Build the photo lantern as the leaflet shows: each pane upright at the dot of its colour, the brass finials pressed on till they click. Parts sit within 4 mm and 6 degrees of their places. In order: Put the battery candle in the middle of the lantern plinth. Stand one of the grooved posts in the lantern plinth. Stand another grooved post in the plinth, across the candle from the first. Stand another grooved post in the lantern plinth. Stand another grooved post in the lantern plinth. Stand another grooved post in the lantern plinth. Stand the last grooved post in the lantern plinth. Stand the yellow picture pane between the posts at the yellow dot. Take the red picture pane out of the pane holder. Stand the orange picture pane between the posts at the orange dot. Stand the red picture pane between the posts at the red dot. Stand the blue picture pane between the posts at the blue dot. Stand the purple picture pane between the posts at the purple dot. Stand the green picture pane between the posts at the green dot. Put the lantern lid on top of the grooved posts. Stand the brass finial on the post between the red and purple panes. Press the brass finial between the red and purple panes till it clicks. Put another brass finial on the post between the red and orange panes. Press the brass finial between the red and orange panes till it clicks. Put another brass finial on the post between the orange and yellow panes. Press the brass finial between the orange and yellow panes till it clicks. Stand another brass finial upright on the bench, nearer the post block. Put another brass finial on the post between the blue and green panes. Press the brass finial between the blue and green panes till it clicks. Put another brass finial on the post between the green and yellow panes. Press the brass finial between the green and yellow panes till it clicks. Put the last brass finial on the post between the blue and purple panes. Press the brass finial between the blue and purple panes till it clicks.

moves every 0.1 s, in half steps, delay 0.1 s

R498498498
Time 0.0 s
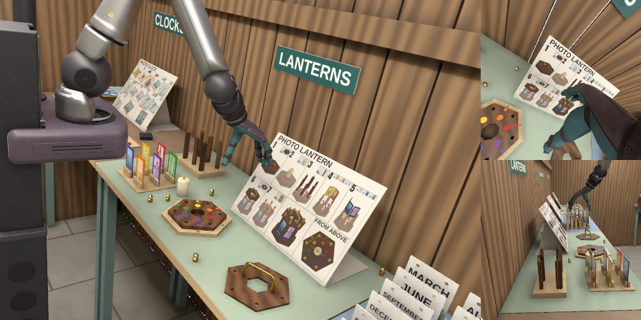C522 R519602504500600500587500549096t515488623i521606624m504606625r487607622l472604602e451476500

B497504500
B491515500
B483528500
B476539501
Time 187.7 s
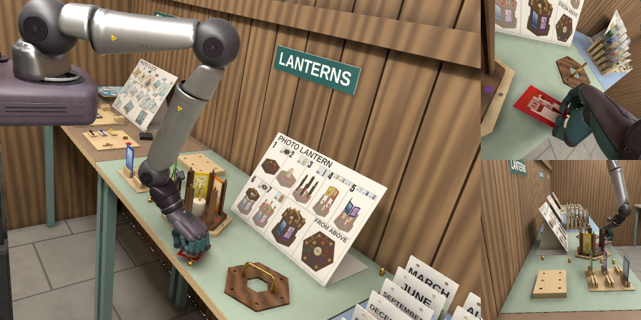C522 R492657467500600500596500471001t517533607i519554608m506543574r490540566l478539559e491523462

Rt500504500i501496500
Rt500504500
Rt500504500
Rt500504500
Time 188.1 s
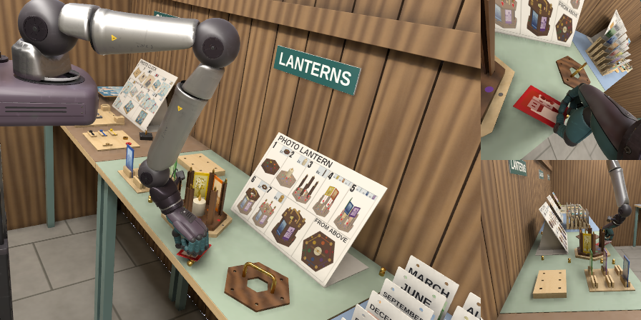C522 R492657467500600500596500471000t518538607i520551608m506543574r490540566l478539559e491523462

Rt500505500
Rt500505499
Rt500502498i500497498r500500499
Rt500502498m500500497r500500497l501500498
hold
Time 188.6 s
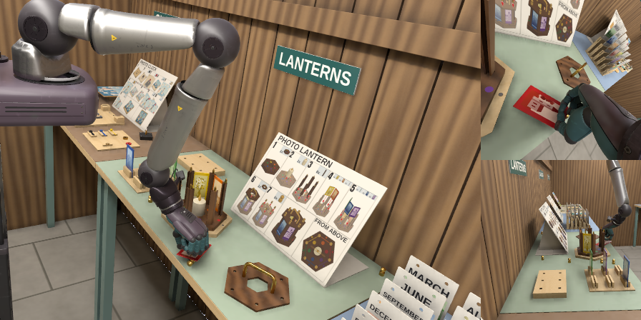C522 R492657467500600500596500471000t517540606i519551608m506543574r490540565l479539559e491523462

Rm500500497r500500497l500500497
Rm500500497r500500497
Rm500500497r500501498l500501498
Rr500501498
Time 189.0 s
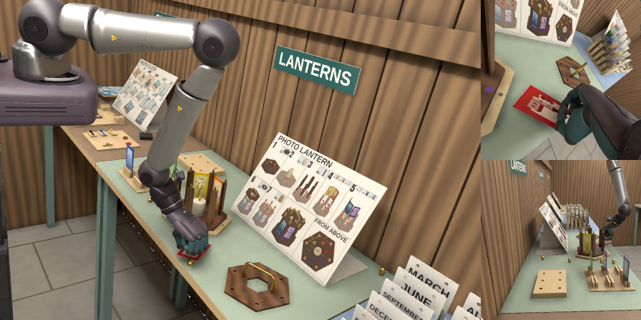C522 R492657467500600500596500471000t517540606i519551608m506544570r490540562l478539556e491523462

Rt501502499
Rt500494504i499506504m500500501r500500501l500500501
Rt498481511i497523511m500500502r500500502
Rt497470513i496532512m500501504r500498503l500500503
Rt498473509i498526507r500499503l500500502
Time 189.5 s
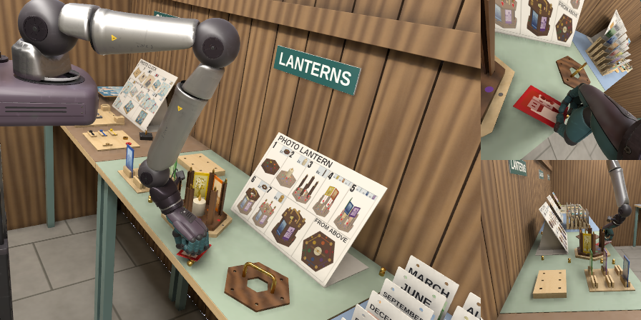C522 R492657467500600500596500471009t516529614i517562615m506544570r490541562l478540556e491523462

Rt499477504i497528505m500500504r500500502
Rt499487501i498522502m500499502r500500502l500500501
Rt499497500i499505501r500501501
Rt500502500i500497500
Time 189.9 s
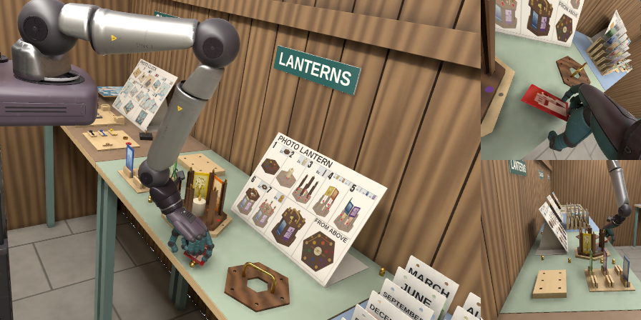C522 R492657467500600500596500471051t514503620i514593621m506543574r490540566l478540558e491523462

Rt500503500i500494500l501499501
hold
Rt500501500
hold
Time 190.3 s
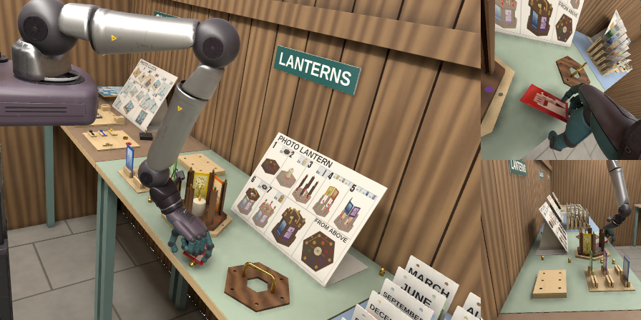C522 R492657467500600500596500471045t514506620i514588621m506543574r490540566l479539559e491523462

hold
R498496498
R498494498t501500500
R498492498
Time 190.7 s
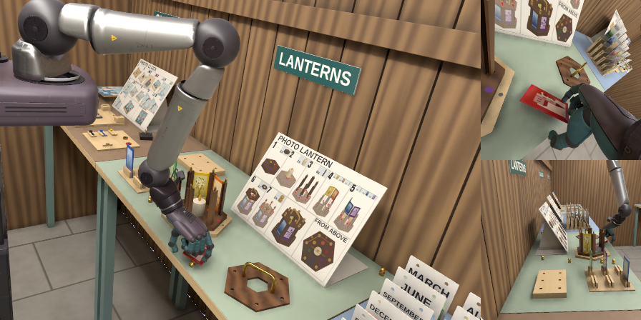C522 R492657467500600500596500471044t514506620i514588621m506543574r490540566l479539559e491523462

R498492500
R498490500
R498488500
R498486500
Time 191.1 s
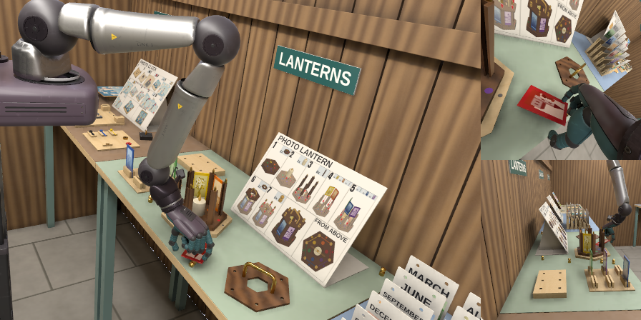C522 R492656467500600500596500471044t515506620i514588621m506543574r490540566l479539559e491521462

R498486500e499484492
R500482500
R500480498
R498478500
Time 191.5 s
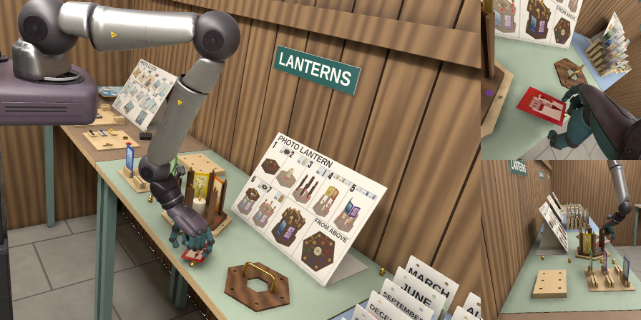C522 R492653467500600500596500471044t515506620i514588621m506543574r490540566l479539559e490518461

R498476500
R498478500
R498482500
hold
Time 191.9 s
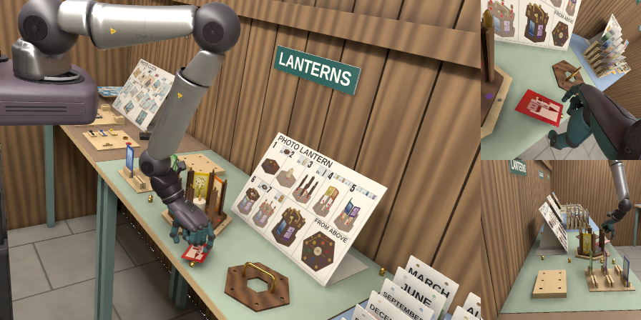C522 R492649467500600500596500471044t515506620i514588621m506543574r490540566l479539559e490514461

hold
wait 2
Rt500499500i501501501
Rt500495502i500506503
Rt503488504i500512504
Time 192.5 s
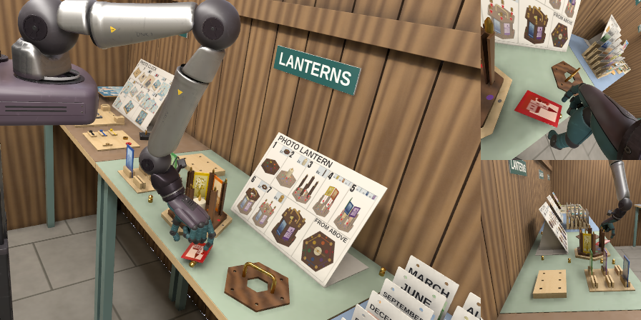C522 R492649467500600500596500471047t515505621i515590622m506543574r490540566l479539559e490514461

Rt501486503i500515502
Rt501488501i501511500
Rt499492499
Rt498496499
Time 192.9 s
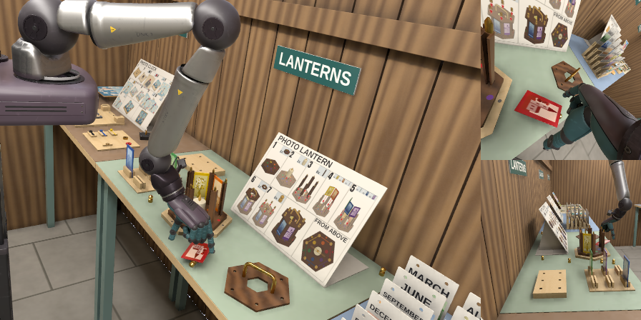C522 R492649467500600500596500471071t516488623i515604624m506543574r490540566l479539559e490514461

hold
hold
R504500496500496500500t500511501i500493501
R509502493500490500500t500516501i500488501
R513504491500488500500t500514501i500488501
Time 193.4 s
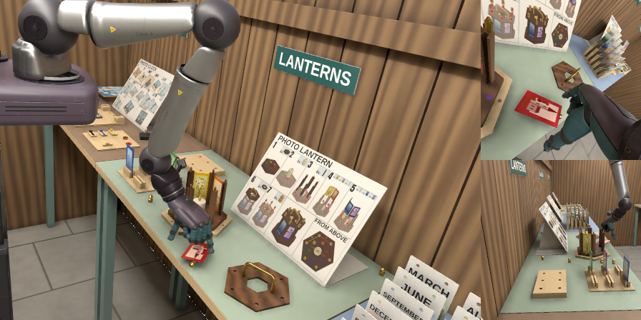C522 R493649466500600500597500474054t515500624i515594627m506543574r490540566l479539559e490514461

R513504491500486500500t500506500
R509504491t500505500i500501499
Rt500509500i500496500m500500498r500500498l500500498
R500506498t500503500i499500500m499500500r499500500l500499500
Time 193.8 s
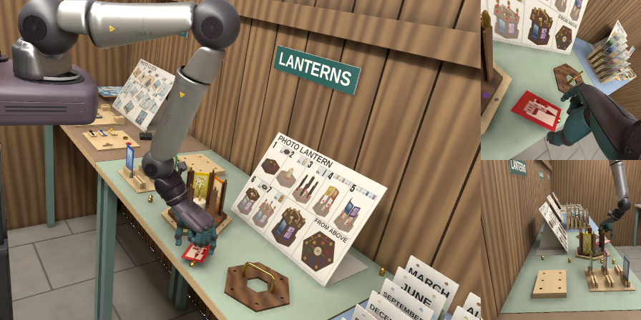C522 R495650465500600500598500479046t515507624i516591626m506543574r490540565l479539559e489514459

R498512500t500498500i500499500m500500501r500500501l500500501
R498518500m500500501
R498522500
R498524500
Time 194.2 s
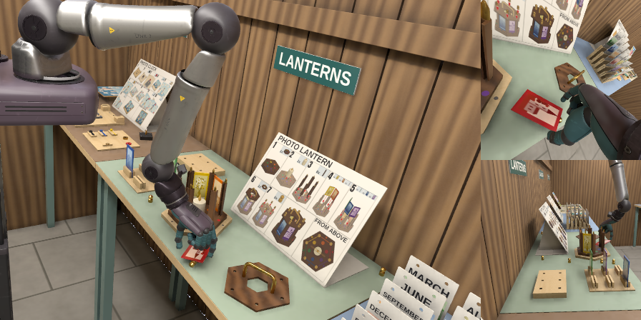C522 R495653465500600500598500479047t515505624i515590626m506543574r490540566l479539560e490517459

R498524500
R498518500
R498514500
hold
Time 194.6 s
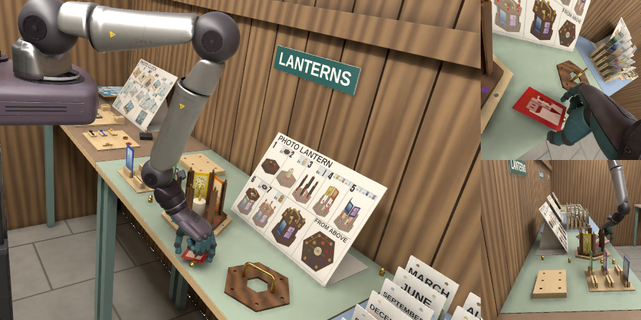C522 R495656465500600500598500479047t515505624i515590626m506543574r490540566l479539560e490521459

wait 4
Rt500505500i500496500
hold
Ri500496500
Rt499504500i499496500
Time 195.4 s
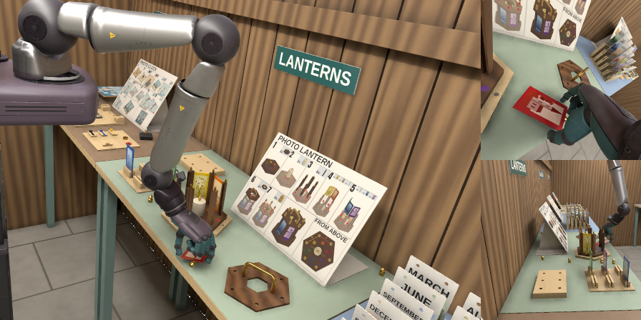C522 R495657465500600500598500479041t516509624i515586626m506543574r490540566l479539560e490521460

Rt499504500i499496500
Rt500504500i500496500
Rt500503500i500496500
Ri501497500r500500499l500500499
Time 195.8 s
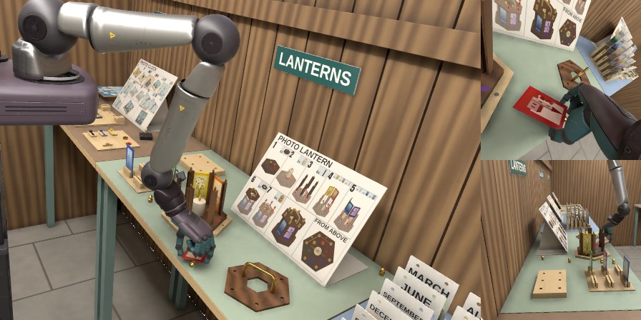C522 R495657465500600500598500479036t515512624i515583626m506543574r490540566l479539560e490521460

Rt501506500i501494500m500500497r500500497l500500497
hold
Rt500507499i500493499m500500497r500500497l501500497
Rm500500497r500500497l501501498
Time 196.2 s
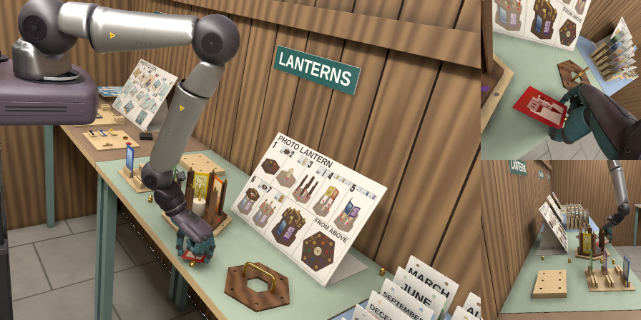C522 R495657465500600500598500479036t515512625i515582626m506543572r490540564l479539557e490521460

Rt500507499m500500497l501501498
Rm500500497r500500497l500500498
hold
Rm500500497r500501497l500500498
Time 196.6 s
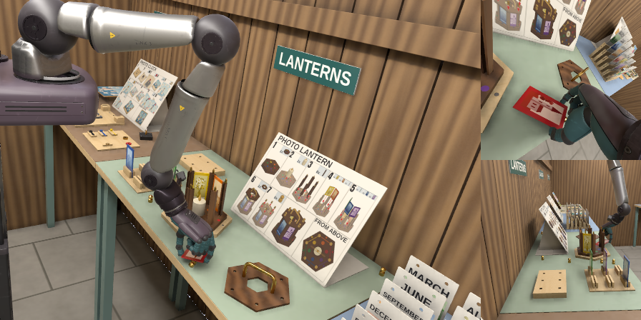C522 R495657465500600500598500479035t515513624i515582625m506543568r491540560l479540554e490521460

hold
hold
R500482502m500501498r499501499l500501499
R501466508
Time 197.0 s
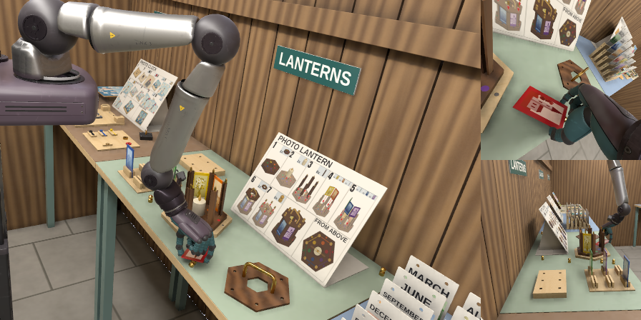C522 R495655466500600500598500479036t515513624i515582625m506544565r490542558l479541552e490521460

R501452516
R502452520
R502452526
R505454530
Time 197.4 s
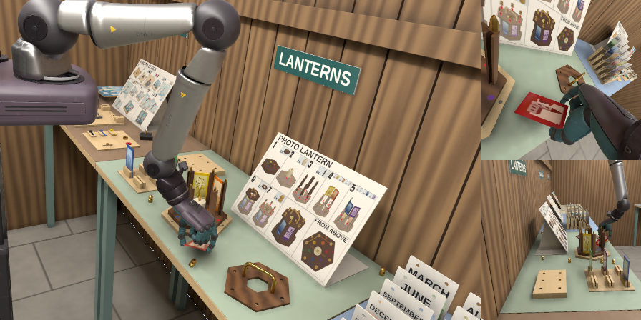C522 R496647469500600500598500479036t515513624i515582625m506545564r490542558l478541552e489512462

R505458534
R505462538
R508466541
R508470543e490470527
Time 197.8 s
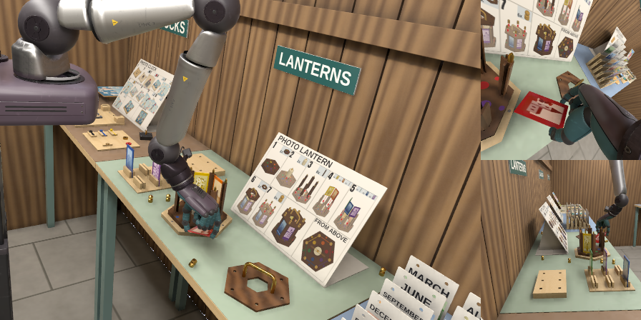C522 R497641476500600500598500479036t515513624i515582625m506545564r490542557l478541552e488505468

R506474540e492472521
R503474534e490474521
R502470520e488470519
R501466510
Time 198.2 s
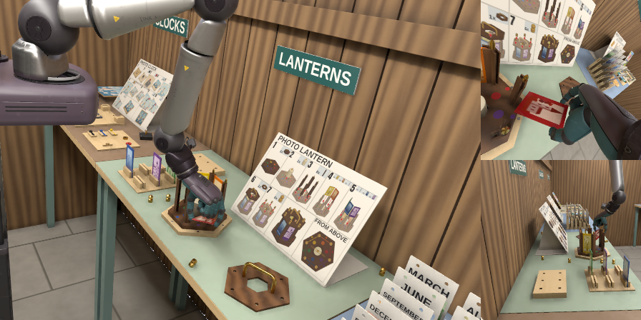C522 R498637481500600500598500479036t515513624i515582625m506545564r490542558l478541552e486500472

R500464502
R498466498
R498476498
hold
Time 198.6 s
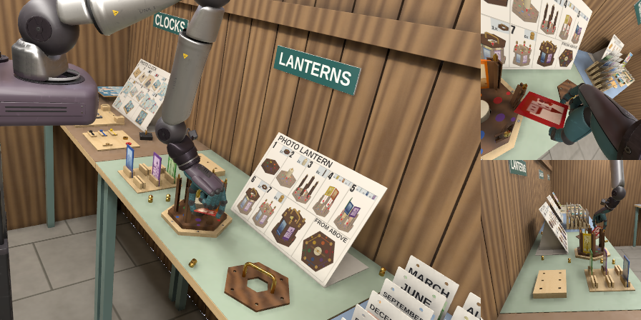C522 R498631481500600500598500479036t515513624i515582625m506545564r490542557l478541552e484494472

hold
hold
hold
R500478498496492500500
R502456498488484501500
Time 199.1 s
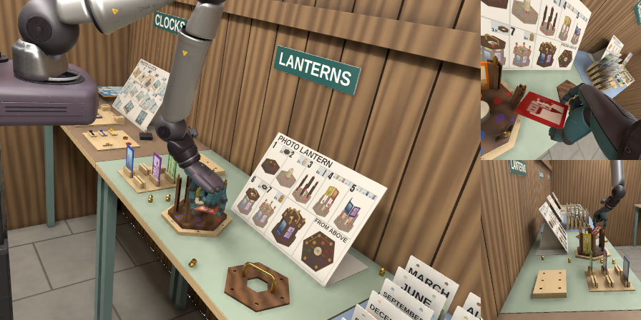C522 R498631481500600500598500479036t515513624i515582625m506545564r490542558l478541552e483493472

R504430498480474502500
R504414498476468502500
R502408502474464500500
R499408508472462501500
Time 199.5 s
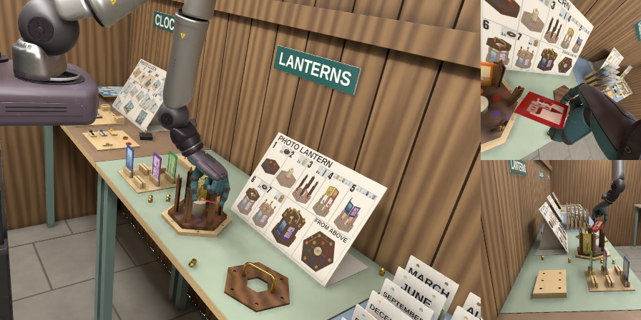C522 R499619481500599488600500495036t515513624i515582625m506545564r490542557l478541552e474478478

R494418519472462499500
R487426529472462497500e428436549
R479438538471462495500
R474448549471462493500
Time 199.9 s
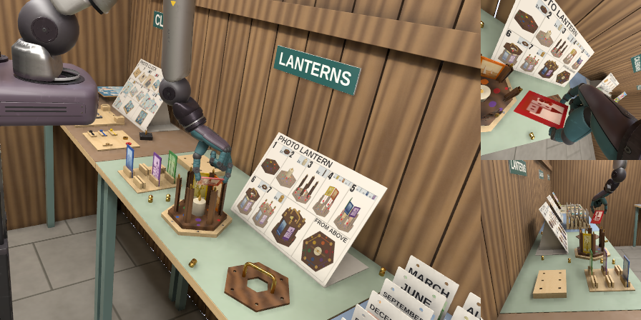C522 R498605484505596472598500518036t515513624i515582625m506545564r490542557l478541552e461466487

R467458557471462491500
R462466568473462490500
R453474575475462488500
R447484583475462488500
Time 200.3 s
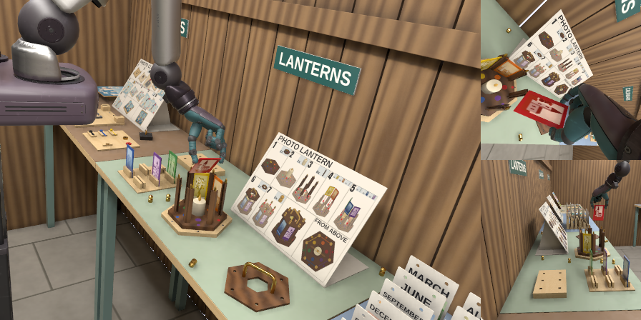C522 R493597494518589459592499540036t515513624i515582625m506545564r490542557l478541552e451462499

R440494592475462486500
R437508598476462484500
R433528599478462482500e471554603
R434548592478462482500e480580612
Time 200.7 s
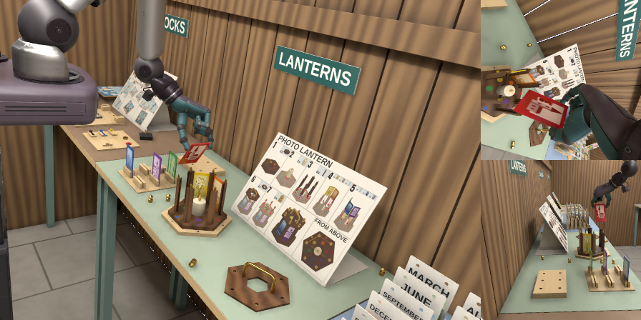C522 R484597510536581453580499560036t515513624i515582625m506545564r490542557l478541552e444467514

R443570576480462480500
R453586559482462480500
R463596540484462477500
R470600525484462477500
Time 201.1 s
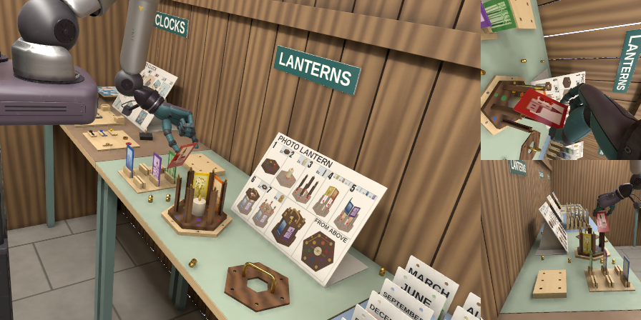C522 R475608523556569454564499577036t515513624i515582625m506545564r490542557l478541552e441487535

R477600514486462475500
R483596508488464477500
R490584501490474483500
R496568498495484490500
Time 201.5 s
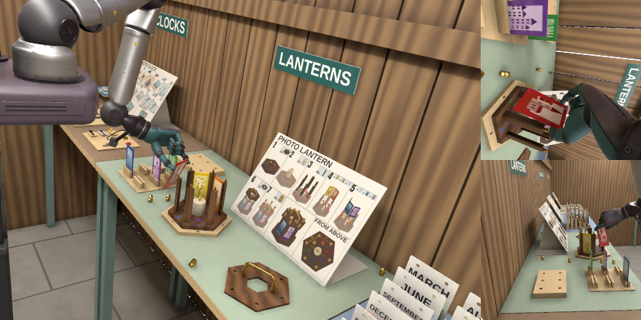C522 R472625527574556462546499589036t515513624i515582625m506545564r490542557l478541552e436514548

R500542496
hold
R498504498
hold
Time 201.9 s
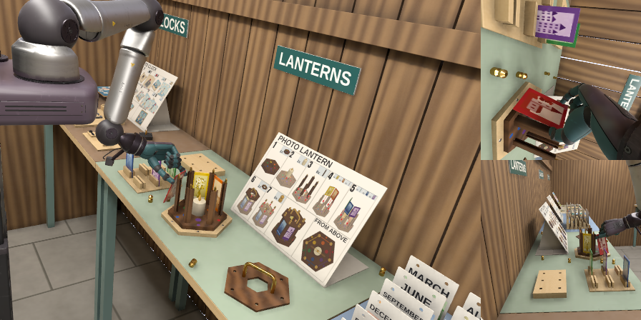C522 R472632527577553465542499591036t515513624i515582625m506545564r490542557l478541552e435521549

hold
hold
hold
R500500496500500496500
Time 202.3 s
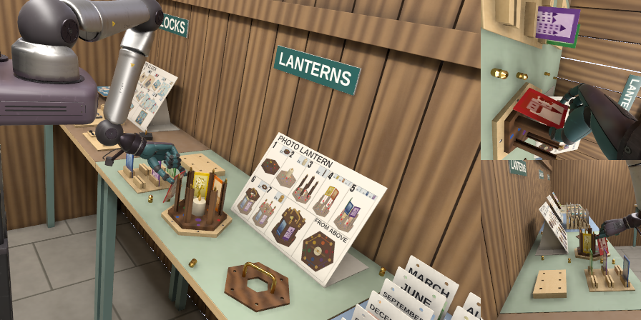C522 R472632527577554465542499591036t515513624i515582625m506545564r490542557l478541552e435521549

R502500496497500494500
R502502496497500492500
R502502496495500492500
R502504496495500492500
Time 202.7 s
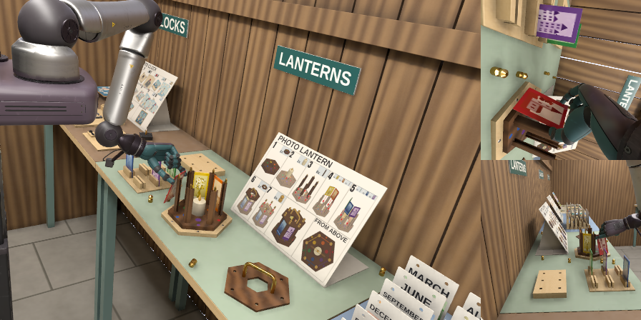C522 R473632527579551465542499591036t515513624i515582625m506545564r490542557l478541552e434523550

R502502496495500492500
R502502498497500492500
R502502498497500490500
R500504496497500490500
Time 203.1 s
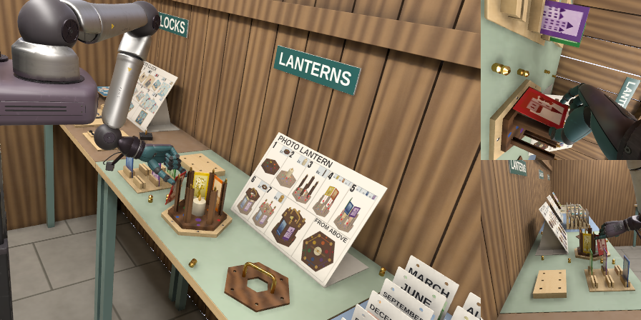C522 R473633527581545463542499591036t515513624i515582625m506545564r490542557l478541552e432526551

R500504496495500492500
R502506496497498492500
R502506496497500492500
R502512496497500494500
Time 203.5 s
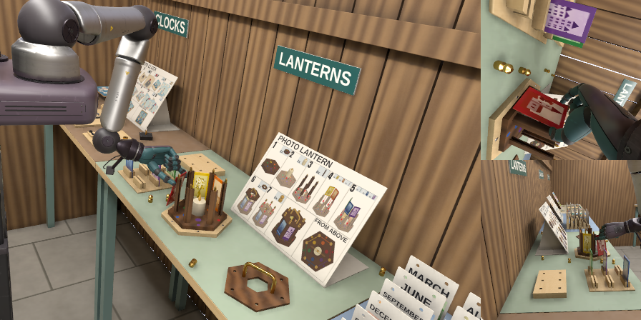C522 R474634526583540463541499591036t515513624i515582625m506545564r490542557l478541552e431529551

R500514498498500496500
R500512498
hold
hold
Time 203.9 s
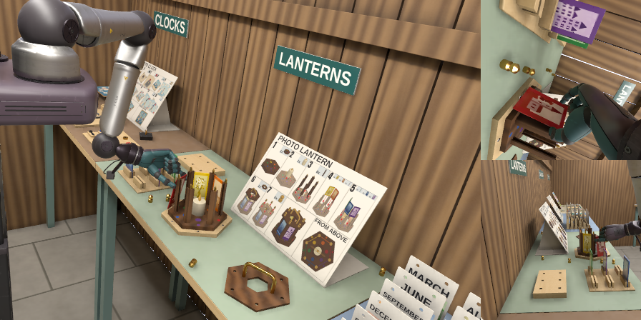C522 R474636526584539462541500591036t515513624i515582625m506545564r490542557l478541552e430532551

hold
Rt500505500i501495500
Rt500502500i500498500
Rt500499500i500501500
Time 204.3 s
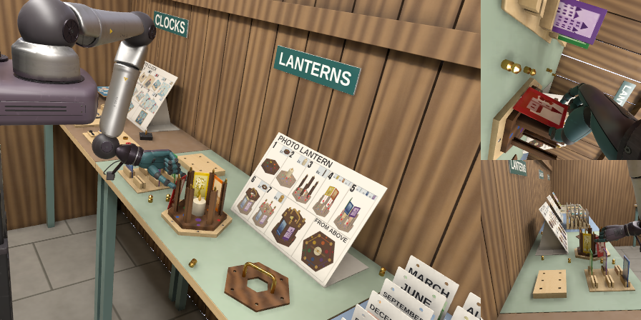C522 R474636527584539462541499591037t515512624i515582625m506545564r490542557l478541552e430532551

Rt500497500i500503500
Rt500495500i500505500
Rt500488500i500511500m500499505r500499504l500498502
Rt500490500i500509500m500500506l501497503
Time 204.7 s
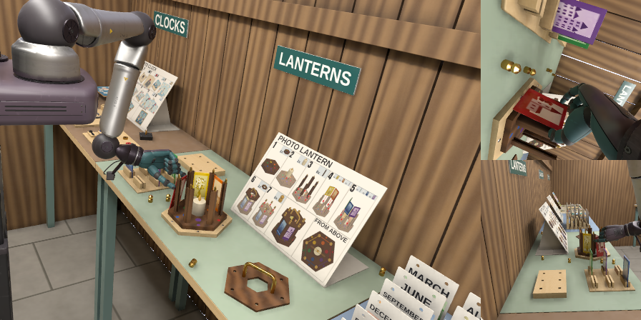C522 R474636527584539462541499591049t515504624i515591625m506544567r490541559l478540553e430532551

Rt500494500i500505500m500500506l500499505
Rm500500505r500500502
Rm500499504r500500502l500500503
Rr500500502l501500502
